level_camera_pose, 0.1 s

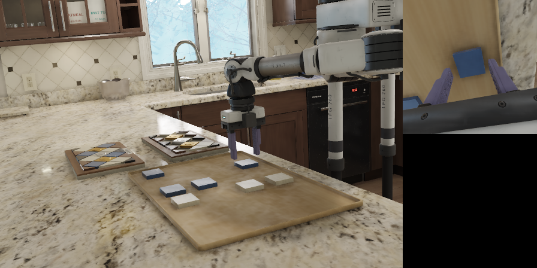R 94 304 1137, 0 100 0, 92 0 39, 60. Base. Camera 348, -2 21 98, 100 9 0
R524576534500600500592500539060 B500500500

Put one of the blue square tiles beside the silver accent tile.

R524577534500600500592500539060
